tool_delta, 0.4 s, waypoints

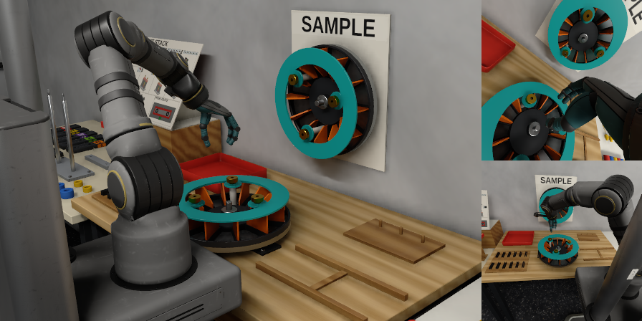R -71 406 1381, 0 100 -1, 94 0 35, 43, tips 13 11 104, 18 67 105, 3 67 105. Base. Camera 1430, -1 31 95, 100 4 0

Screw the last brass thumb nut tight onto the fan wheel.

R535542553500501462499t500500500i500500500m500500500
